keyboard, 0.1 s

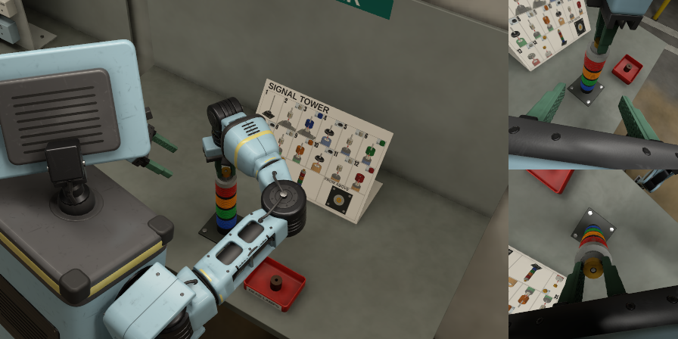R -40 1261 1104, 0 100 0, -96 0 -28, 27. L -187 1232 1113, 77 64 -4, -5 -1 -100, 80. Base. Camera 1521, 2 75 66, 100 -3 0

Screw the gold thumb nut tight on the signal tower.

R> e11 x8
